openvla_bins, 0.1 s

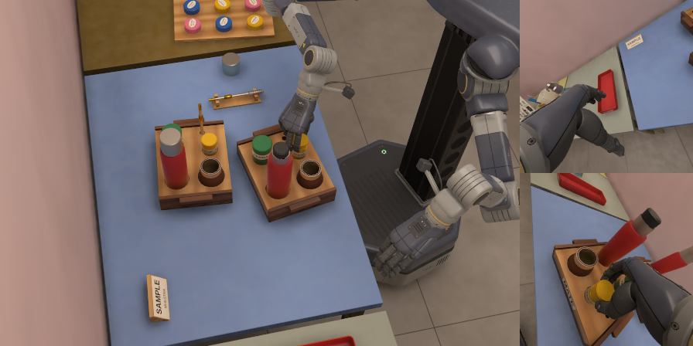R 106 -86 1911, -1 55 83, -51 71 -48, 36, tips 15 18 124, 25 69 125, 7 69 125, -10 43 56, -22 42 51. L 310 173 1560, -1 54 84, 87 -40 28, 96, tips 15 12 123, 21 -106 124, 4 -106 125, -13 -107 122, -28 -104 102. Base. Camera 1657, 1 -55 -84

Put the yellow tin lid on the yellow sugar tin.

128 130 131 128 127 128 57 128 128 128 128 128 128 128 128 128 128 128 128 128 128 128 128 128 128 128 128 128 255 128 128 128 128 128 128 128 128 128 128 128 128 128 128 128 128 128 128
